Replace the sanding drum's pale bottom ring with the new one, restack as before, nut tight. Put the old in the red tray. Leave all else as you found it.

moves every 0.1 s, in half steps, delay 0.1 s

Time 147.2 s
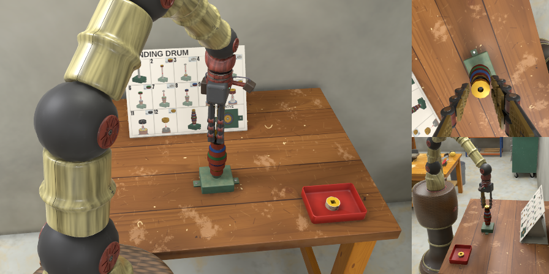C540 R509693488500600500487500401041e473561411

R500498497500416500500
R500496497500460500500
R498496499
hold
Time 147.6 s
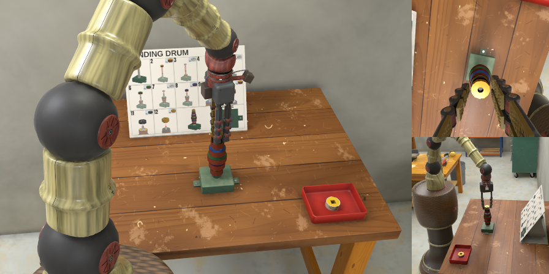C540 R509693488500600500534500406041e473561411

R498498499500500500484
hold
R500496497
hold
hold
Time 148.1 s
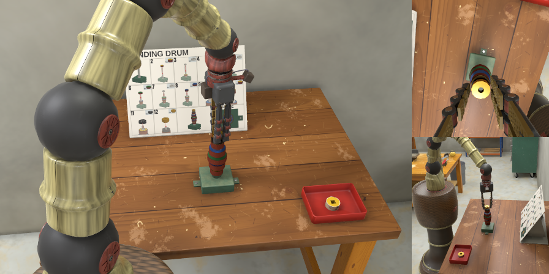C540 R509693488500600499534500406035e473561411

hold
hold
hold
R498496499502500501490
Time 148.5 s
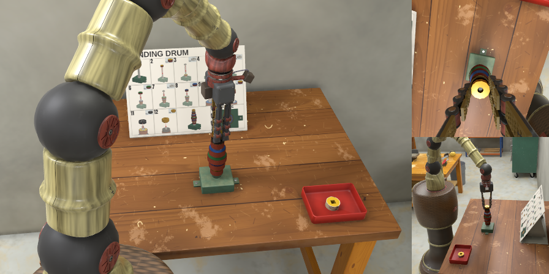C540 R509693488500600499534499406031e473561411

hold
R498496499500524500500
R497498498501566498500
R498498499501596498500
